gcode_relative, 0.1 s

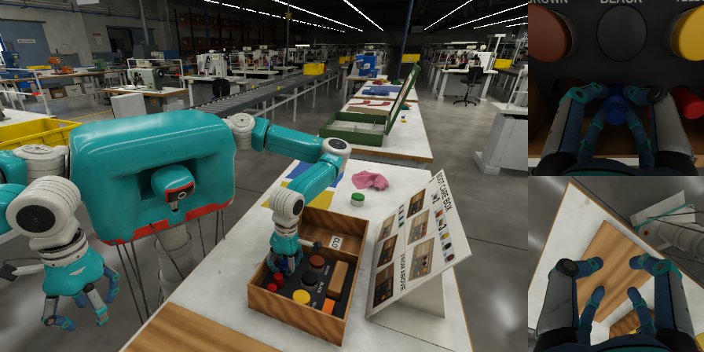R 374 -242 201, 1 0 -100, -35 94 0, 48, tips 0 -30 123, 31 0 123, 0 31 123, -31 0 123. L 377 200 50, 0 0 -100, 96 -29 0, 30, tips 0 22 123, 21 0 124, 0 -22 123, -22 0 123. Base. Camera 817 -185 616, -73 52 -43, 58 81 -1

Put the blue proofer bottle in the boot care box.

T1 G91 G1 X0.0 Y0.0 Z0.0 A0.0 B0.0 C0.0 S48.4
T2 G91 G1 X0.0 Y0.0 Z0.0 A0.0 B0.0 C0.0 S35.7
